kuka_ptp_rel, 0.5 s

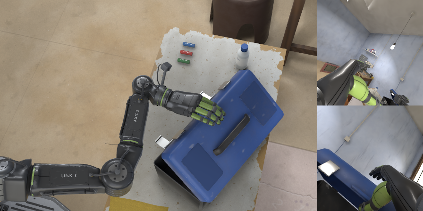R joints 59 72 -58 82 -5 -105 91, 420 -719 271, -11 -75 -66, -10 -65 75, 85, tips 15 -4 124, 21 96 126, 4 96 125, -13 97 122, -28 96 106. L joints 52 53 -25 127 82 -32 75, 426 76 473, -1 -99 -13, -93 6 -37, 96, tips 15 12 123, 21 -106 124, 4 -106 125, -13 -107 122, -28 -104 102. Torso joints 433. Camera -253 -822 1586, 45 18 -88, 28 -96 -5

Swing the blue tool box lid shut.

R: PTP_REL {A1 -5.16, A2 -7.65, A3 -1.97, A4 -2.74, A5 -4.17, A6 -4.76, A7 6.74}
R: GRIP(88.5)
R: SET_thumb({thumb_x 0.2, thumb_y -1.4, thumb_z 0.3})
R: SET_middle({middle_x 0.0, middle_y 1.7, middle_z 0.0})
R: SET_ring({ring_x 0.0, ring_y 1.2, ring_z 0.1})
L: PTP_REL {A1 0.00, A2 0.03, A3 0.03, A4 0.10, A5 -0.10, A6 -0.01, A7 0.14}
